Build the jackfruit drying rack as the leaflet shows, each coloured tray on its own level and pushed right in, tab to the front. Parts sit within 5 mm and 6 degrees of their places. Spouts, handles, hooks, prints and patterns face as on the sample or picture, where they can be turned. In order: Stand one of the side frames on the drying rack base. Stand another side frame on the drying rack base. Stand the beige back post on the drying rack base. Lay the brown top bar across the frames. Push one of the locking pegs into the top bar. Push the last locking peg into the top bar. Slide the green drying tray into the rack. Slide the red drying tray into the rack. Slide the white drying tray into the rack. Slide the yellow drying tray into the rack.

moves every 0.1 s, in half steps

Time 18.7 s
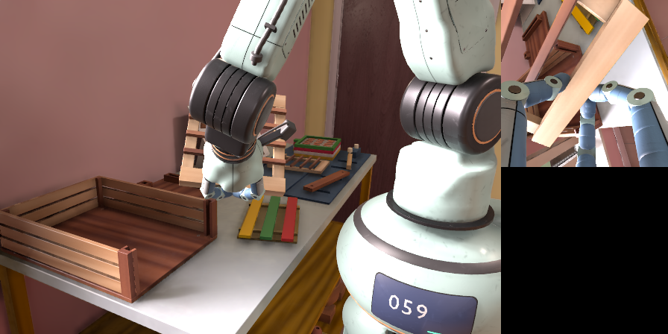C517 R494556402497566575498575434016t500475646i505510641m492509641e539441375

R489496532504518513500
hold
hold
Ri497483494m503485495
R499498504502500502500
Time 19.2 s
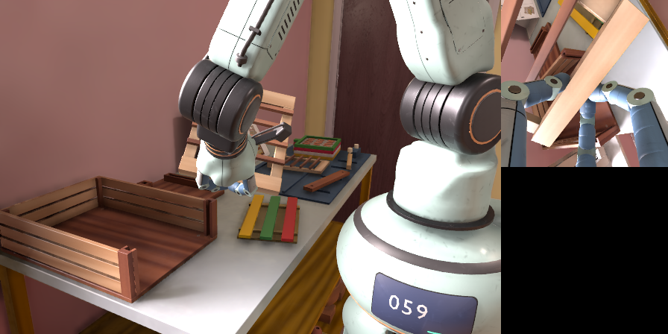C517 R493555406499565576488575436016t500475646i505510641m492509641e538442376

R494496523504512510500
R487496545505524519500
R481496556508528523500
R481494556508528523500
R483494556510528525500
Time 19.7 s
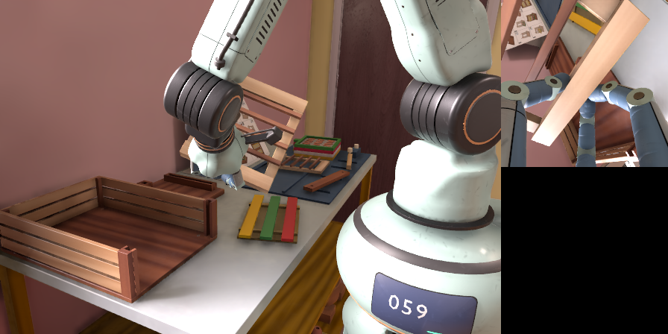C517 R489554418504561579464575444016t500475646i505509641m492509642e533443380

R483494556510528525500
R481494556510526525500
R483494557510526525500
R483494557510526527500
R481494556510524527500
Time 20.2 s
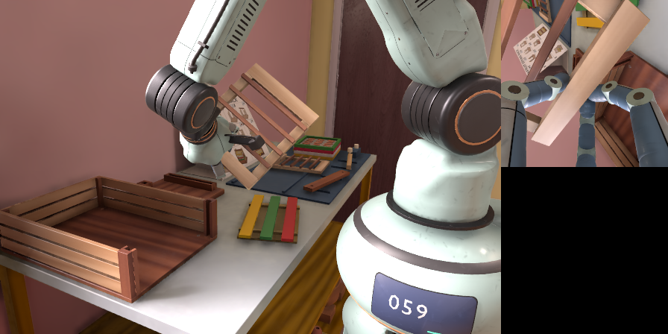C517 R485552434512556582434566464016t500475646i505509641m492509642e527446386

R481494556510524527500
R483494557512524526500
R483494557512524526500
R481496558512524526500
R481496558512524526500
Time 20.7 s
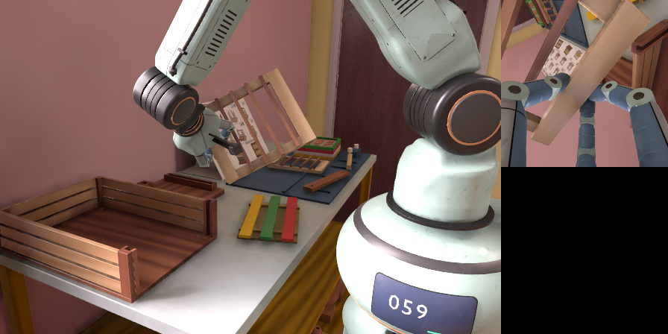C517 R480551450518551584414550488016t500475646i505509641m492509642e521450394

R481494560515522528500
R481494560515520528500
R481496558515520528500
R481496558515520528500i498482493m504486494
R481494560517520528500
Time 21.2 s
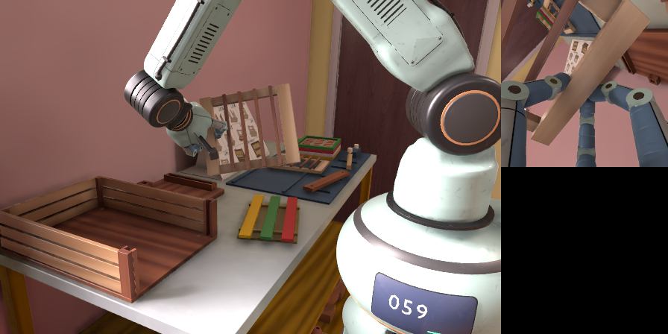C517 R475549466523545586404525513016t500475646i505509641m492509642e516455402

R481494560517518528500
R481496560517518528500
R483496557517518530500
R481496558517516530500
R481496560517516530500
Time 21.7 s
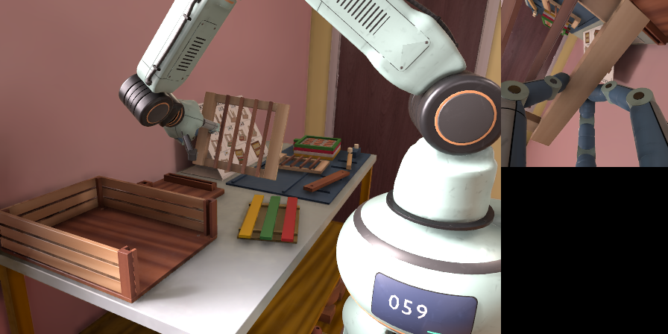C517 R470548482527538588405495532016t500474646i505509641m492508642e510461411

R481496560517514530500
R481496558519514529500
R483496557519514529500
R483498557519514529500
R483498559519512529500
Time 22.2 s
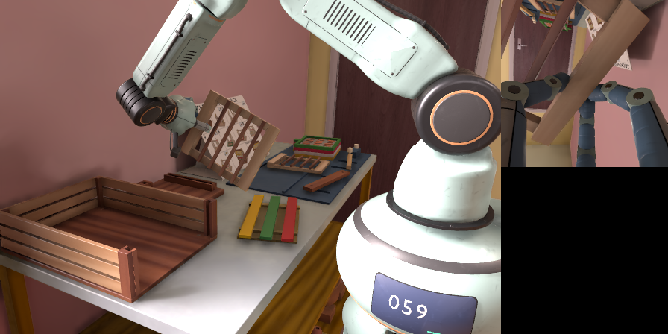C517 R465546499531531590417463541016t500474646i505509641m492508642e506469420

R483498557519510529500
R481498558519510529500
R483498556519512529500
R483498557521510531500
R483500556521508531500
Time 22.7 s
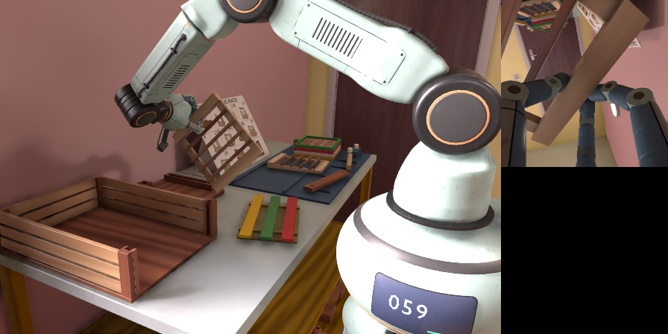C517 R461546515533524591436434540016t500474646i505509641m492508642e503478428

R483500556521508531500
R484500553521508529500
R484500553521508529500
R484502553521508531500
R486502551521506531500
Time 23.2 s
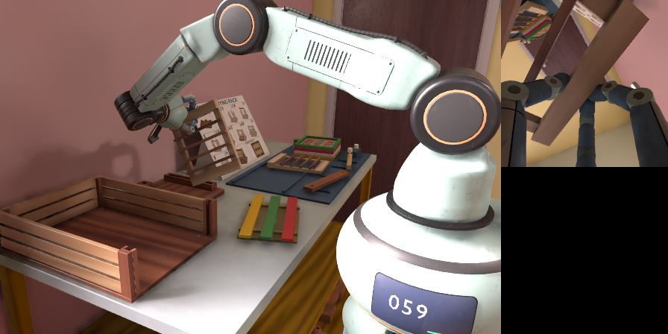C517 R456546530536516592462412530016t500474646i505509641m492508642e500492437

R486504549521504531500
R486506549521504529500
R486508549521504529500
R487512547521504529500
R491514542519504527500
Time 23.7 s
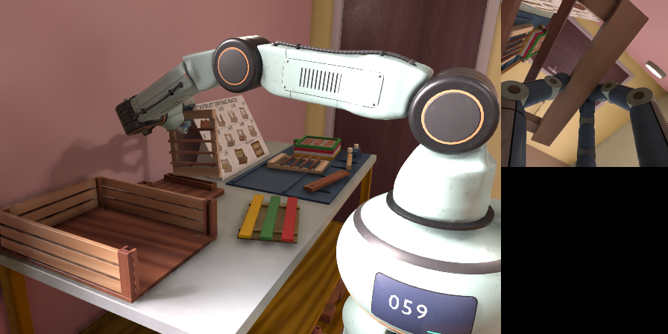C517 R453547543538508592490401513016t500474646i505509641m492508642e499510445

R495514533516502522500
R497508519
hold
hold
hold
